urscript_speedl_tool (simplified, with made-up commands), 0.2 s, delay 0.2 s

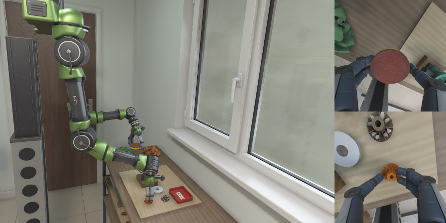R -59 716 1048, 0 100 0, 17 0 -98, 28, tips 0 -23 146, 12 22 147, -12 22 146. L -189 584 1441, 0 100 0, 77 0 -64, 67, tips 0 43 145, 12 -41 147, -12 -41 146. Base. Camera 1526, 1 22 98, 100 -6 0

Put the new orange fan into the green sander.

right: speedl(in_tool([0.000, 0.000, 0.000, 0.00, 0.00, 0.00]), a=5)
right: rq_move(219)
right: set_thumb([0.000, 0.010, 0.000])
right: set_index([0.000, -0.008, 0.000])
right: set_middle([0.000, -0.007, 0.000])
left: speedl(in_tool([0.000, 0.000, 0.000, 0.00, 0.00, 0.00]), a=5)
left: rq_move(150)
left: set_thumb([0.000, 0.000, 0.000])
left: set_index([0.000, 0.000, 0.000])
left: set_middle([0.000, 0.000, 0.000])
set_base([0.000, 0.000, 0.00])
